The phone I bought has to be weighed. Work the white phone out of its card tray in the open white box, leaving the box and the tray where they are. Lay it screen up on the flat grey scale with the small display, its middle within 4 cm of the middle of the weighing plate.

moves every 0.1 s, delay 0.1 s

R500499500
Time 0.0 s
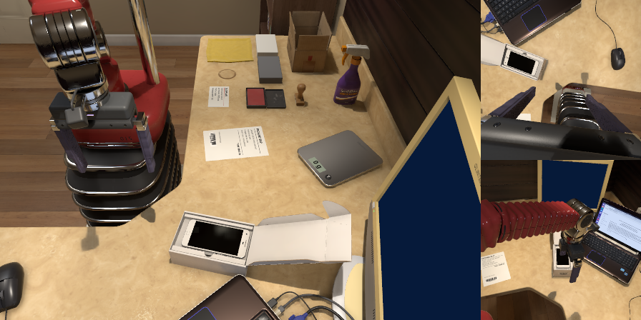C548 R440632365500600500400500500128

R506502500500501500500
R514507499500503499500
R525513497500505498500
R534517495500506497500
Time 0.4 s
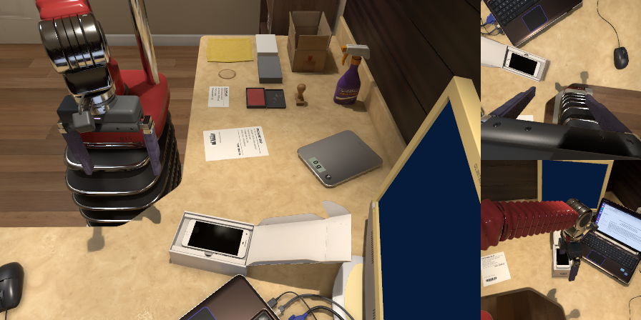C548 R444634364501600500400501503128

R540521495499507497500
R543524494499508497500
R545526494499508497500
R544527494499507497500
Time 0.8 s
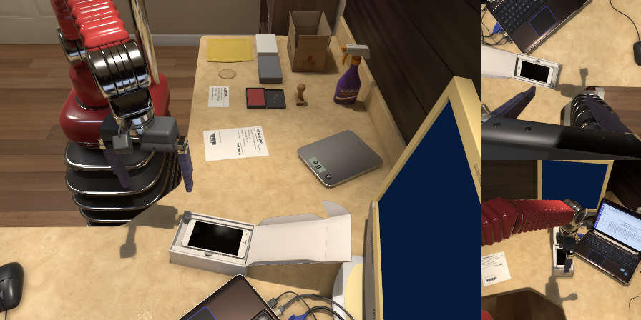C548 R461644362505600500401505514128

R541526495499505497500
R536525495500504497500
R530522495500503498500
R524520496
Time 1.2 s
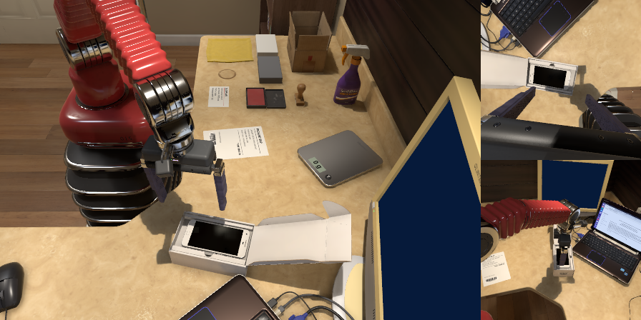C548 R478656359508600499403508521128

R519516498499500499500
R514513498
R509507499
hold
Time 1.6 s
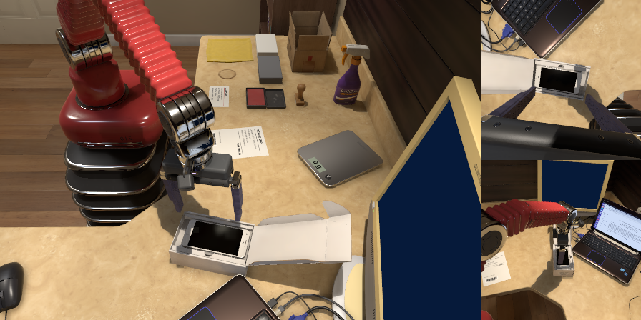C548 R486663358508600498403508522128

hold
hold
hold
hold
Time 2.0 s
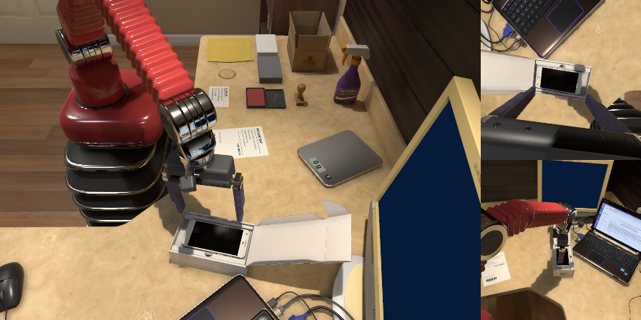C548 R486663358508600498403509522128

hold
R500498501
hold
hold
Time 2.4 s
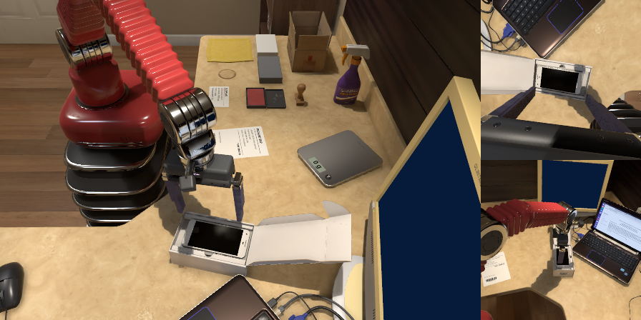C548 R486663358508600498403509522128

R500500500
R500508500
R500516500500501500500
R500519500
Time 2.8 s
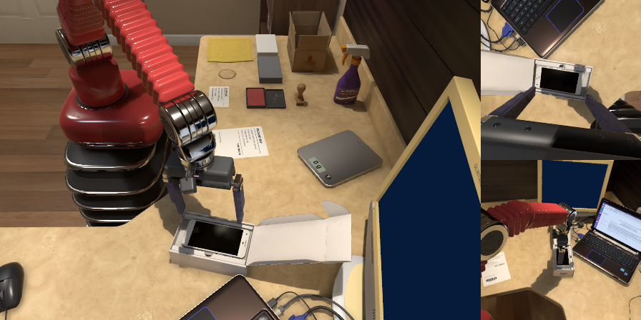C548 R486665358508600498403509522128

R500518500
R500515500
R500512501
R500511501
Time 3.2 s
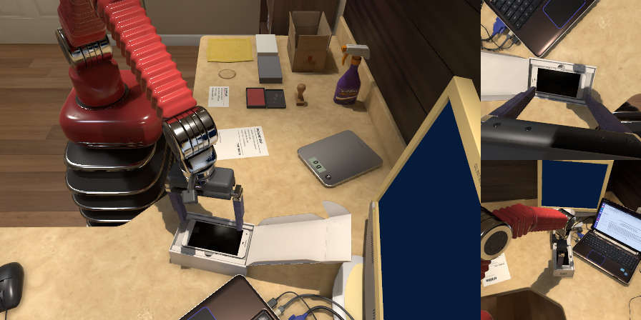C548 R486673358508600498403509523128

R500510500
R500508501500498498500
R500506502499496497500
R501503504499493497500
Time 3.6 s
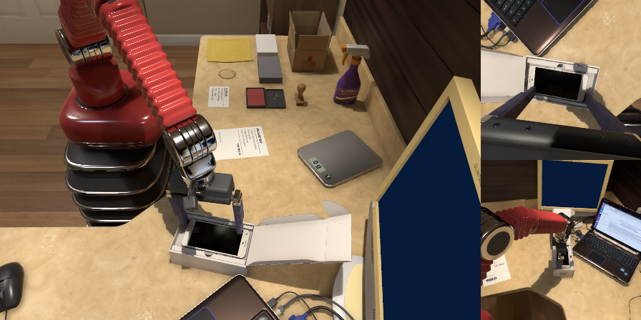C548 R486678359510599498403510521128

R502501507499489497500
R503499508500486498500
R502499508500484500500
R502500506500488502500
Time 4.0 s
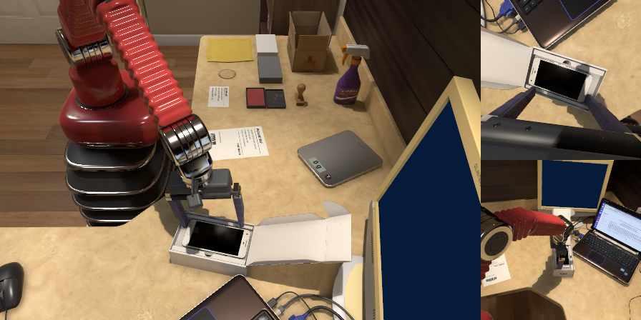C548 R487678361514599499401514503128

R501502504500494503500
R500504502500498504500
R499506501500499503496
R499508501500500503500
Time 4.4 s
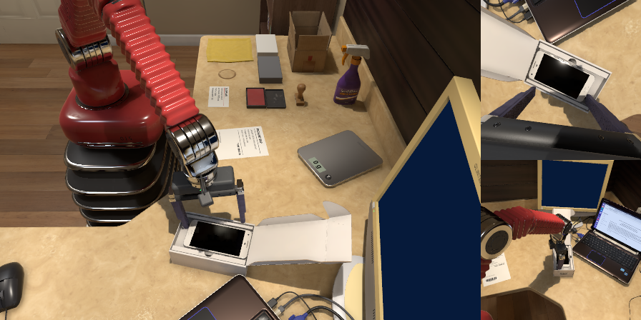C548 R488679363510600500401510494128

R498510501
hold
hold
hold
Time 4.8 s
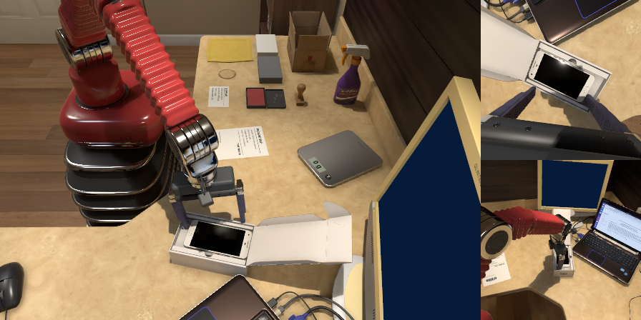C548 R488680362510599500401510494127

R498509501501500504506
hold
hold
hold
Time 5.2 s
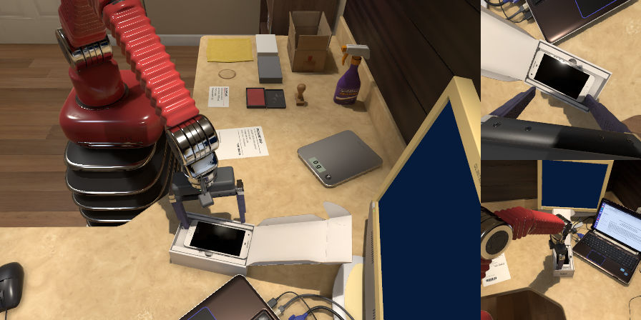C548 R488680362510599500401510494127

hold
hold
R498508501500501506500
R498507501500501508500
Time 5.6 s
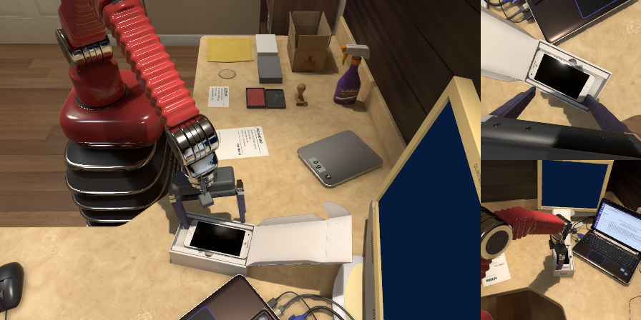C548 R488680362510599500401510494127

R498506501500500510500
R499504501500500512506
R499503501500500514500
R499503501500500514500
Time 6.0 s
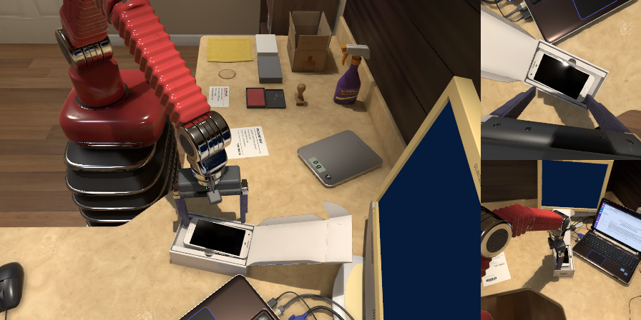C548 R488678363501600499400501495126

R499503501500500514506
R499503502500501514500
R499503502500501513506
R498504502500501512500
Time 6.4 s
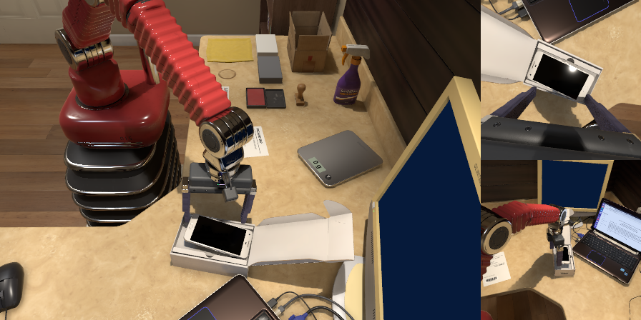C548 R488676363487599498401487496124

R498505502501502511506
R498506503501502510500
R498506503501503508506
R497507503501503507500
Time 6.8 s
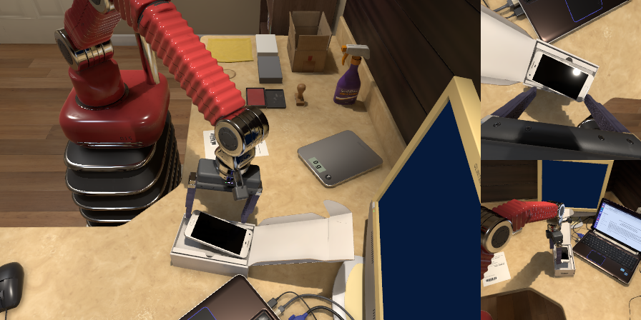C548 R489674363479598498402479499123

R497507503501503507506
R497508503501503506500
R496508503501503506506
R496508503501504506500
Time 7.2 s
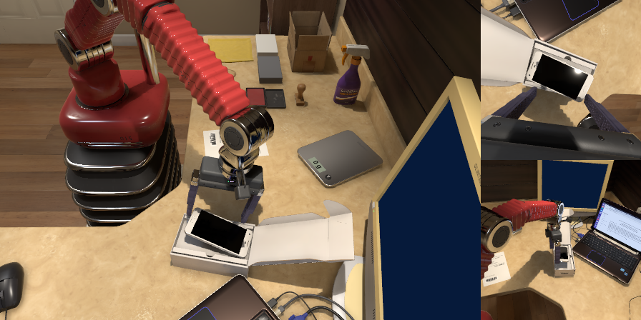C548 R489674364477597499403477502122

R496508503501504505500
R496509503502504505506
R495509503502504505500
R495509503501504504506
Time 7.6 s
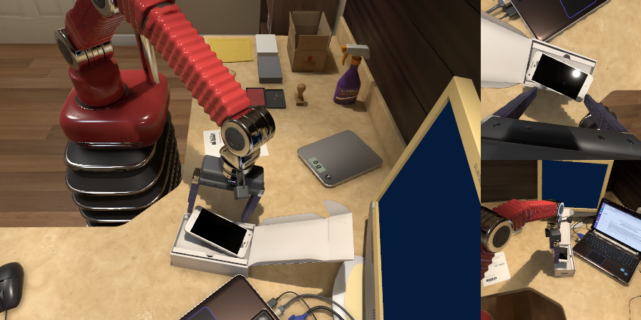C548 R489674365476597501403476507120

R495510503501504503500
R494510503501504503506
R494511503501503501500
R493512503501504499506
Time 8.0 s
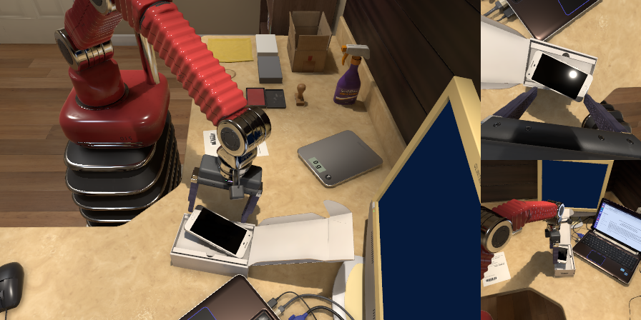C548 R489674365480598501403480511119

R493513503501504498500
R493513503500504498500
R493513503500504498506
R492512503501503499510
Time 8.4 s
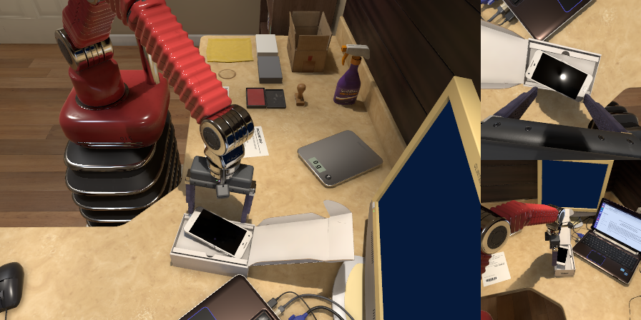C548 R489677366491600500402492515118

R492511502501503500505
R495511503501502500500
hold
R496506502502501504500
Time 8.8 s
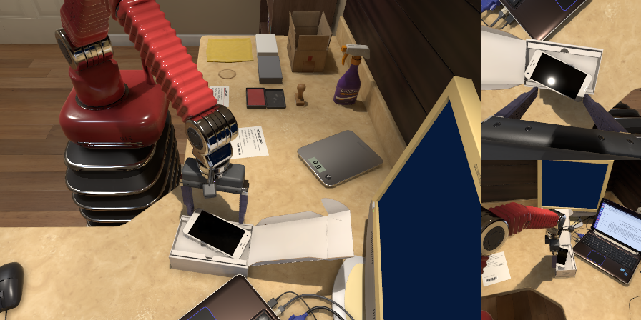C548 R488678366499600499402500518119

R498501502502501503500
R497495502501501502500
R497486501501499501500
R498479499500496499496
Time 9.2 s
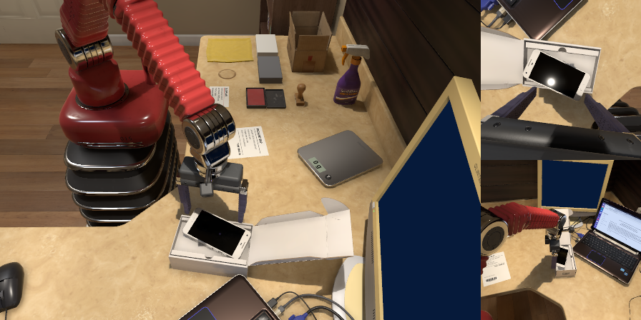C548 R487677367499600500402499518123

R497480496500487498500
R497484494500478497496
R497491493501473497500
R497496492501471497496
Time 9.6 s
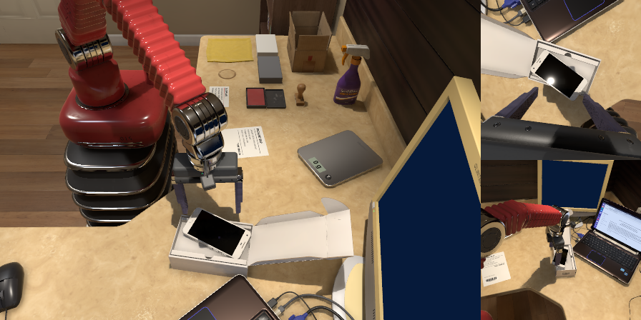C548 R486669365503600500400503494115

R497499492502470497500
R496499493502470497496
R496499492502470497500
R496499492502471497496
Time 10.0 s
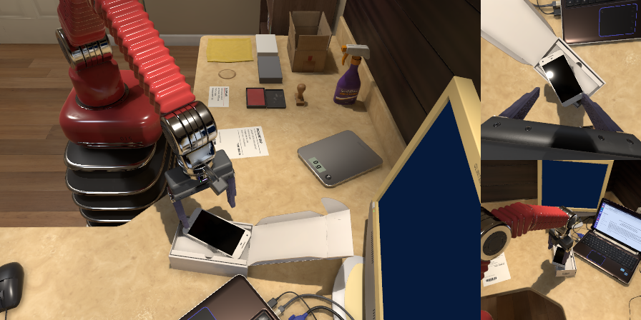C548 R484669361507600505413508452107

R496500494503473497500
R496499494503475498496
R498498495502479499500
R498499496502483499500
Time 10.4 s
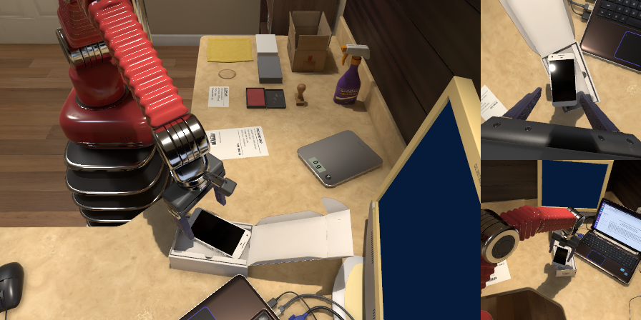C548 R483669358507599512439514422099

R497499497501487499500
R498499498501490500500
hold
R500499500500499500500
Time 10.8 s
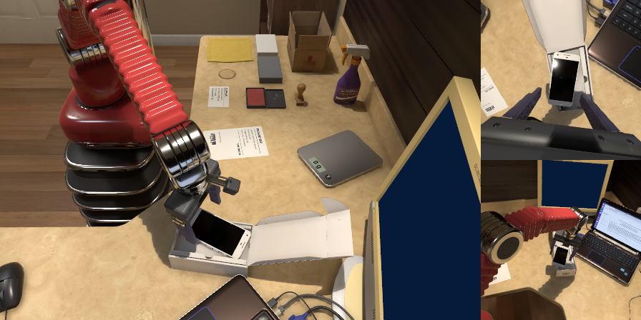C548 R482669357506599515454516413099

hold
hold
R498506500500500500496
R496513501501500501500
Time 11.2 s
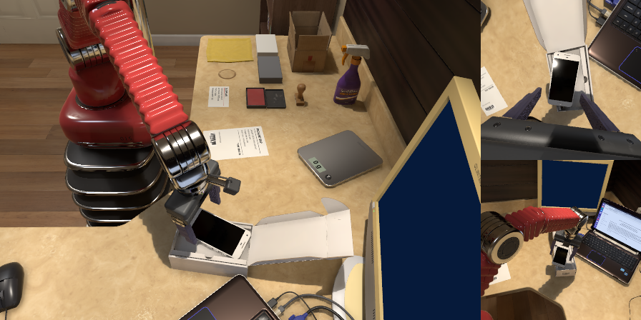C548 R482669357506599515454516413099

R497515502
R500513502
R500511502
R500508502
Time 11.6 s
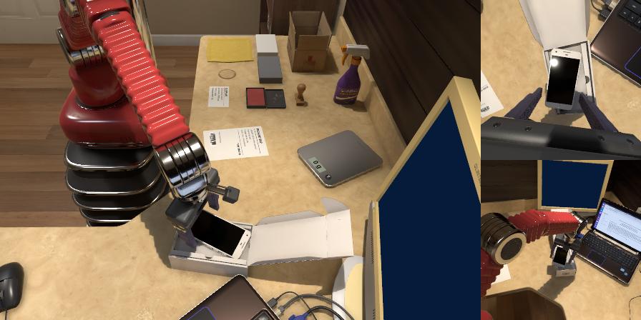C548 R481676358505599516454516413095

hold
hold
R500498500500500500465
hold
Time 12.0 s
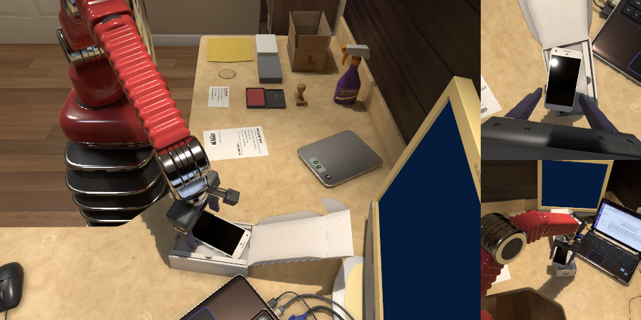C548 R481678358505599516454516413095

R500499501
hold
hold
hold
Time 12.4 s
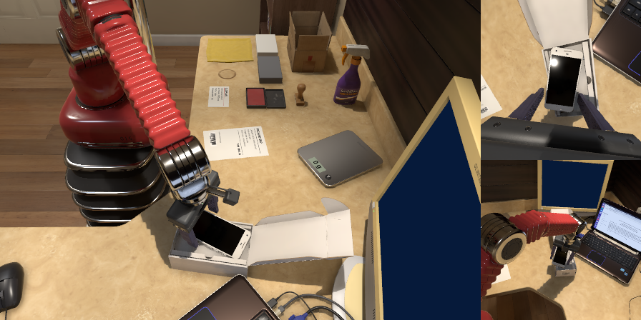C548 R481678358505599516454516413081

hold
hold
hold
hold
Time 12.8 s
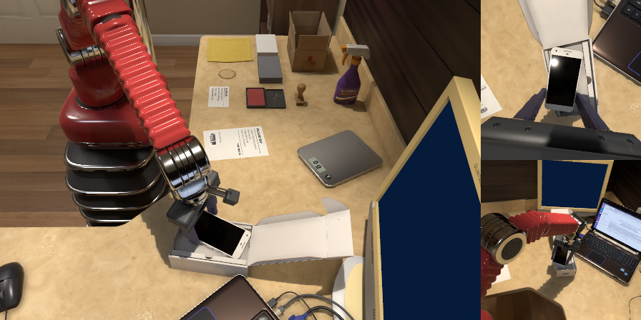C548 R481678358505599516454516413075

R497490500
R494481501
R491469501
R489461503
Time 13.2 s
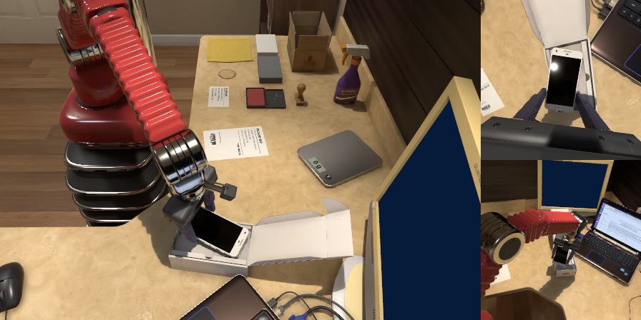C548 R480673358505599516454516413076

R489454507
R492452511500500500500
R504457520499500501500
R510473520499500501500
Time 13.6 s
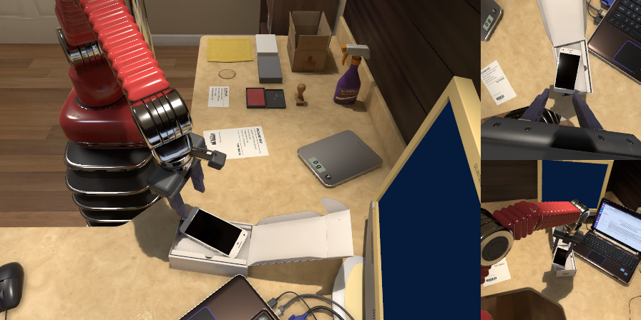C548 R476653362506599515454516413060

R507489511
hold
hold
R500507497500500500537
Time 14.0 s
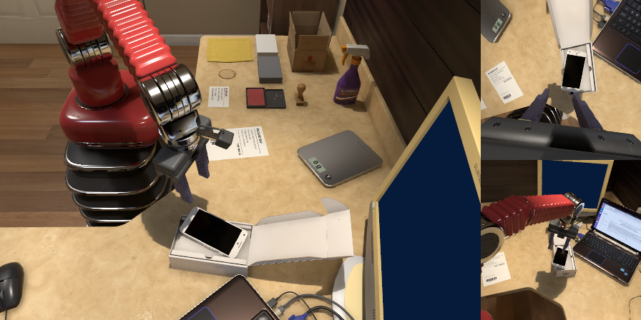C548 R479649366505599514454515413060

R501516493
R501525489
R501528487
R501528487500501500500
